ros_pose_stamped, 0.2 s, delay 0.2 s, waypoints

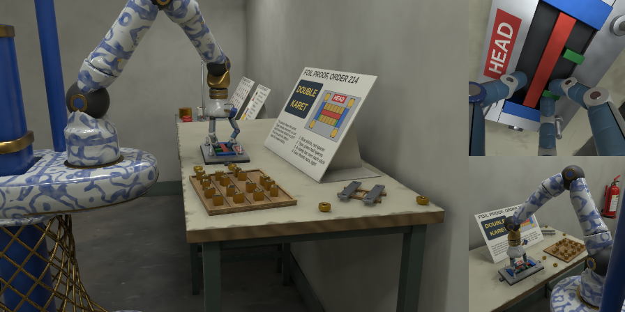R 424 156 31, -3 -3 -100, -99 10 2, 23, tips 0 -34 147, 11 5 146, -10 6 146. Base. Camera 291 -1189 359, 13 96 -26, 99 -14 -2
pose: {position: {x: 0.4244, y: 0.1558, z: 0.0310}, orientation: {x: 0.670, y: -0.742, z: 0.001, w: 0.019}}
gripper: {position: 0.0225}
thumb: {thumb_x: 0.0000, thumb_y: -0.0339, thumb_z: 0.1468}
index: {index_x: 0.0111, index_y: 0.0050, index_z: 0.1462}
middle: {middle_x: -0.0098, middle_y: 0.0064, middle_z: 0.1462}
base: {forward: 0.0000, left: 0.0000, turn_left: 0.000}

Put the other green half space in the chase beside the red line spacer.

pose: {position: {x: 0.4245, y: 0.1559, z: 0.0446}, orientation: {x: 0.670, y: -0.742, z: 0.001, w: 0.018}}
gripper: {position: 0.0081}
thumb: {thumb_x: 0.0000, thumb_y: -0.0347, thumb_z: 0.1466}
index: {index_x: 0.0057, index_y: 0.0040, index_z: 0.1439}
middle: {middle_x: -0.0045, middle_y: 0.0060, middle_z: 0.1440}
base: {forward: -0.0003, left: 0.0005, turn_left: 0.000}
